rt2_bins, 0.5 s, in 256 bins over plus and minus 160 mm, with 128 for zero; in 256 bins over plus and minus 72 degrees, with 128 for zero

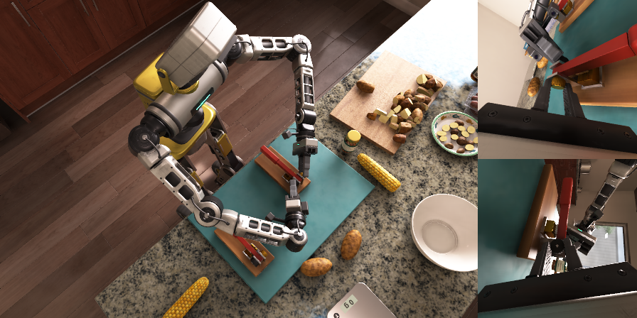R 485 -3 72, -51 83 -23, -32 7 95, 24. L 491 57 71, 48 -82 -31, -43 9 -90, 23. Base. Camera 615 -450 1191, -28 34 -90, 82 57 -4

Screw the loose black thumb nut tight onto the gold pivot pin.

0 128 128 128 128 128 128 161 128 128 128 128 129 128 163 128 128 128
